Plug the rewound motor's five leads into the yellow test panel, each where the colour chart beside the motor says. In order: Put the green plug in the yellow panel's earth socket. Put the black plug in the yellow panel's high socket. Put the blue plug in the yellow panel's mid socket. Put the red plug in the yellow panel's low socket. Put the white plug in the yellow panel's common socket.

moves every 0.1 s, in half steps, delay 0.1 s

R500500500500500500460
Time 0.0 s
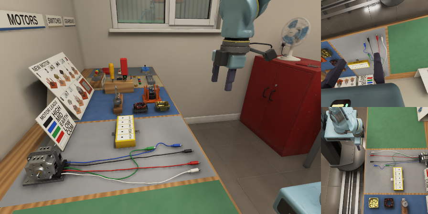C527 R549542360500600499518499402072e600449313

R491502502500500497460
R478506504501500494460
R459512506503498490460
R445518507505498486467
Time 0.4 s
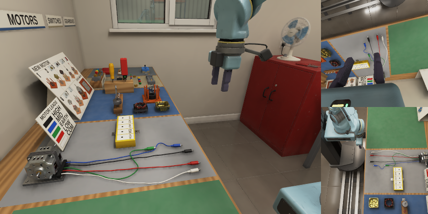C527 R546543361503600500518499402044e597450314

R432526510502500483500
R421536513504500482500
R418544515505498484500
R421548513505498484500
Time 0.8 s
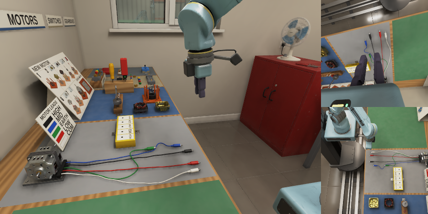C527 R530549363516599503519500402018e581455320

R426552512504498482500
R424556513504498482500
R427560511505498484500
R432562510505498484500
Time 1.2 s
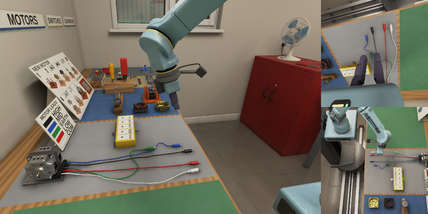C527 R513561366529596506521500402018e559467326

R437566510503500485500
R440570511503500485500
R445576510504498482500
R450580508504498482500
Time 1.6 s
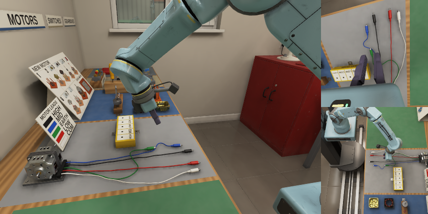C527 R499576368541591509521500402018e541484329

R462578506505498484500
R475566504505498484500
R486554501503498485500
R493538500501500489500
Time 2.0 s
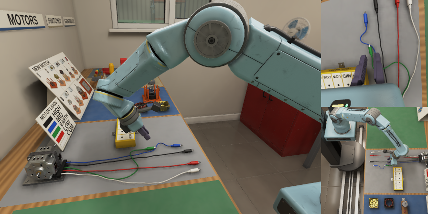C527 R492592369553584512522500403018e527505330

R498520501501500494500
R500508500
hold
R500500500
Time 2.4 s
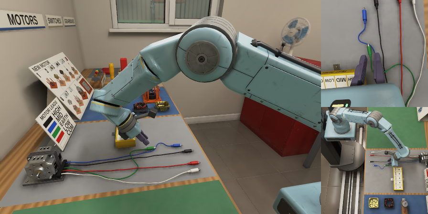C527 R491596369556582513523500403018e524511330

hold
R505508506
R514522515
R516534518
R511540514
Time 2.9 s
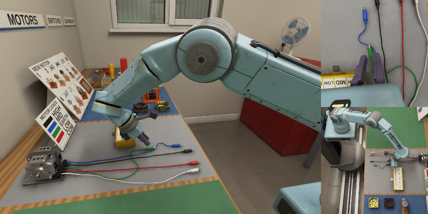C527 R493598371556582513523500403018e524512331

R506536508502498499500
R502528503
R501514502
R500506503
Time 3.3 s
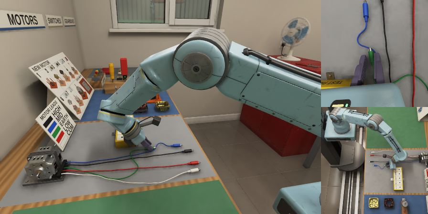C527 R494605373556582514523500403018e523516333

R500502503
hold
R501502502500500500482
hold
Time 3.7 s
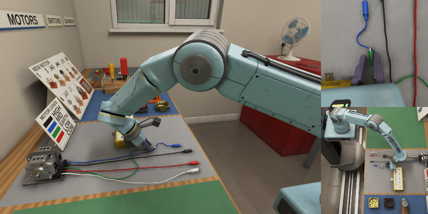C527 R494606373556582514523500403018e522517333

hold
hold
hold
hold
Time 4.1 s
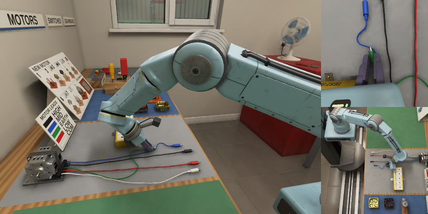C527 R494606373556582513523500403011e522517333

R500492503499500508500
R501480504495500516500
R501464512492500526500
R497458520490498533500
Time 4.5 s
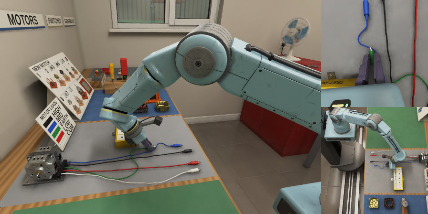C527 R494604374551585512523500403011e525513335

R494454532490498536500
R490456540488498534500
R487462545487498535500
R483466551488498537500
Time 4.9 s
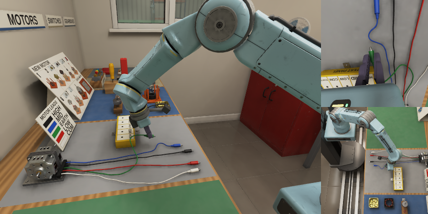C527 R493595380528596506525499403011e535499342

R480472553490498536500
R477476555488498537500
R477480555488498537500
R473482556490498536500
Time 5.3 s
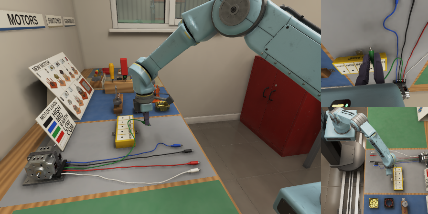C527 R489588392500600497527497404011e546495354

R470488553490498536500
R469492554488498537500
R466494554488498537500
R462496552488498537500
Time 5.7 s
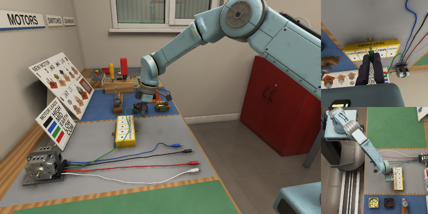C527 R482585404473596489530497405011e555499368

R458498547487498535500
R456502544487500535500
R448508537488500537500
R445512530488498537500
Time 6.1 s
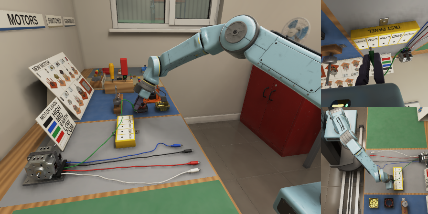C527 R473584415449584480532497405011e560512380

R447514516490498536500
R454514505490498536500
R466512498490498530500
R478510494493500520500
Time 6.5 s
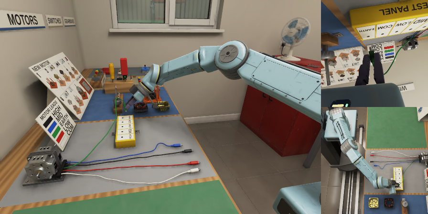C527 R462586419429565473534498406011e560529386

R488506494496500511500
hold
hold
hold
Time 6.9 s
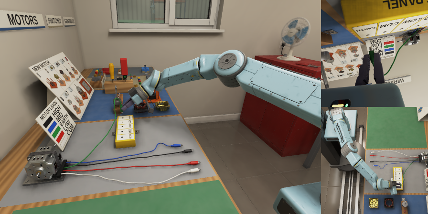C527 R459587419423556471535499406010e561534388

hold
hold
R500510500
R500520500
R501524502
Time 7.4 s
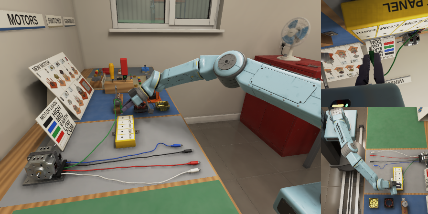C527 R459588418423557470535498406010e561534388

R501522502
R500518500
R500514500
R500512500
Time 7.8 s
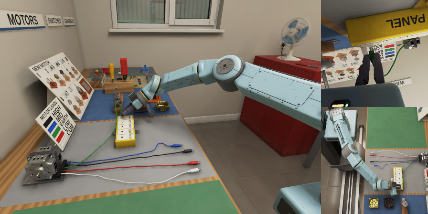C527 R459593419423557470535498406010e561538388

R500514500
hold
hold
hold
R500514500
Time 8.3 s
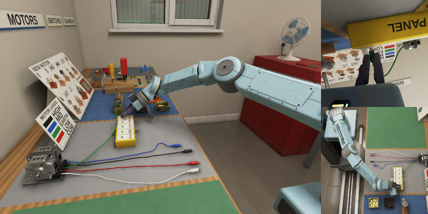C527 R459594419422556471535499406010e561539388

R500520500
R499524498
R499528498
R499530498
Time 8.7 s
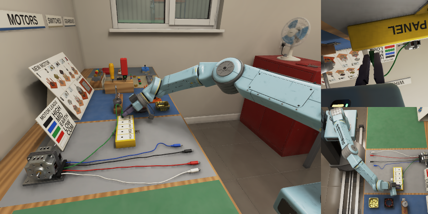C527 R459595419422555471535499406010e561540388

R499530498
R499512498
R499500498
R499496498
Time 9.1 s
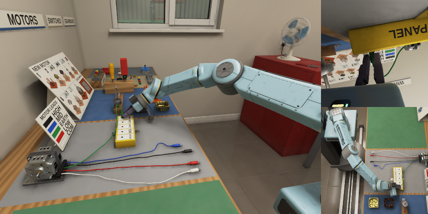C527 R459596419422555470535499406010e561541389

hold
hold
R500496500500500500510
R500496500500500500507
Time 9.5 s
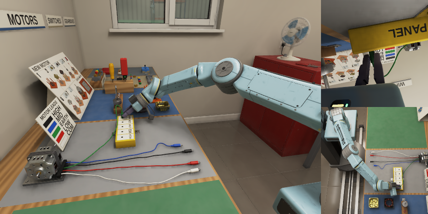C527 R459596419423557471535499406010e560540388

R500498500
hold
hold
hold
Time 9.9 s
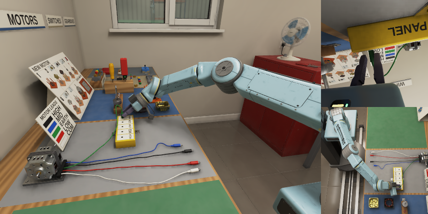C527 R459595419423557471535499406018e560540388

R510494500500500497500
R523488497503500490500
R538480496505502481500
R545478493508502474500
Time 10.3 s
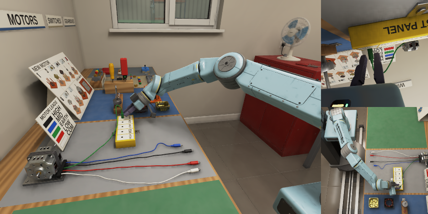C527 R463594418426561472534498406018e562536388

R556478484510502467500
R565482476512502463500
R566484467511502461500
R564488461511502461500
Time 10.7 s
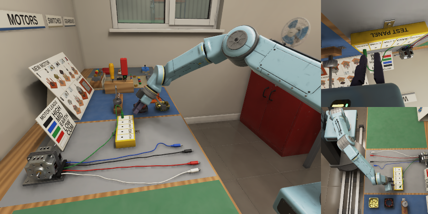C527 R475589414443580478532497405018e564516384

R561492458511502461500
R559494455511500461500
R557496453511500461500
R556496452511502461500
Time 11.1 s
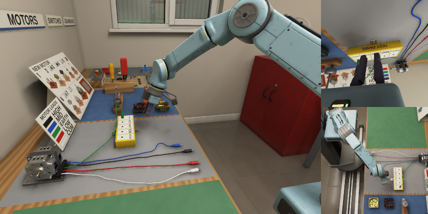C527 R489588405468594486529496404018e562499373

R557498449511502461500
R554502449511502461500
R554504449511502461500
R551504448511500461500
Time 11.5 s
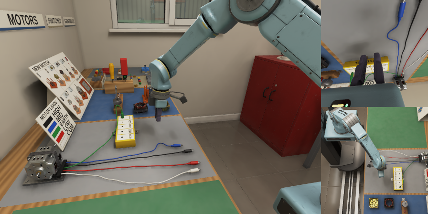C527 R502588394495600494526496403018e556489359

R551506448511502461500
R550508447511502461500
R549510445511502461500
R547512446511502461500
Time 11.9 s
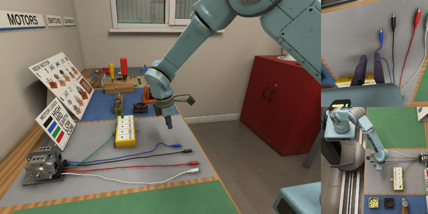C527 R513589383523597502523497403018e549485346

R547518446511500461500
R544522449511500461500
R536526455511502461500
R528528464511502461500
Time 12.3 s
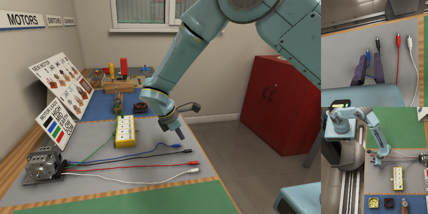C527 R524593372550586509521499402018e540487334

R517524477508502468500
R509520488506500478500
R503512498
R500504500500500497500
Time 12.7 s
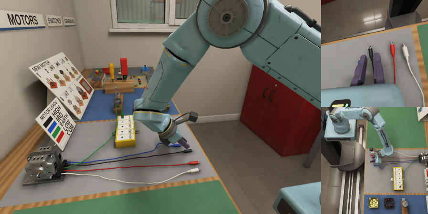C527 R527598367567573513520500402018e531496328

R500500500
hold
R500502500
R506512505
R512524509500502500500
R510532510
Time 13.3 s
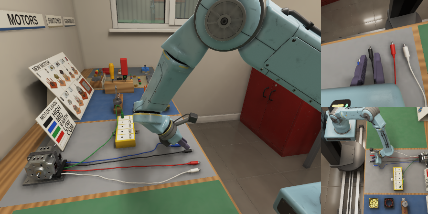C527 R527599368567573513520500402018e530498329

R508532507
R504526502
R501518502
R500510503
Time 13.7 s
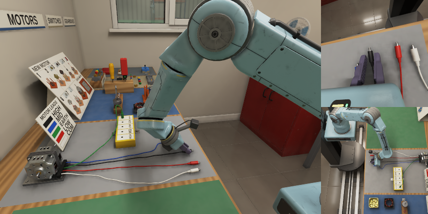C527 R529606369567573513519500402018e529502331

R500504503
R500502503500500500500
R500502503500500500482
hold
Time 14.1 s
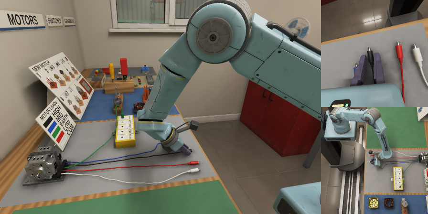C527 R529607370567573512518500402018e528503331

hold
hold
hold
hold
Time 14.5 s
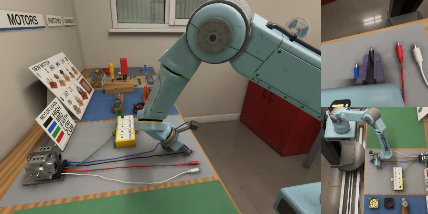C527 R529607370567573512518500402010e528503331

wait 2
R500492503498500507500
R498480504497498515500
R495464506494498525500
R486454508492498532500
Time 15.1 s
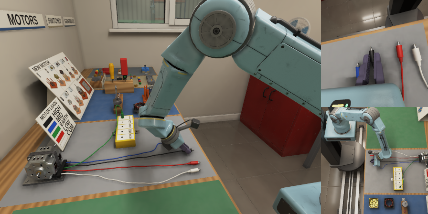C527 R529606370565575512519499402010e531499332

R474452512490496536500
R462454516490496536500
R452460519490498536500
R446468521488498537500
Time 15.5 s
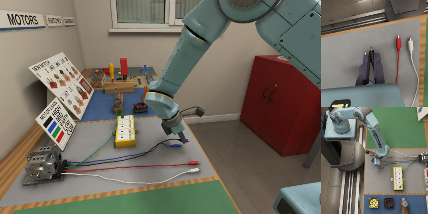C527 R524595373541591507522498402010e542486336

R441474522489498539500
R440480521491498537500
R438486518490496536500
R438490518490496536500
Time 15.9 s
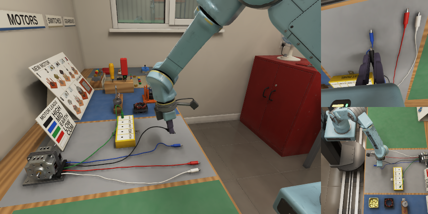C527 R511589377514599500525497403010e551481344

R435492517490498536500
R434496516490498536500
R433500514489498539500
R435502510489496539500
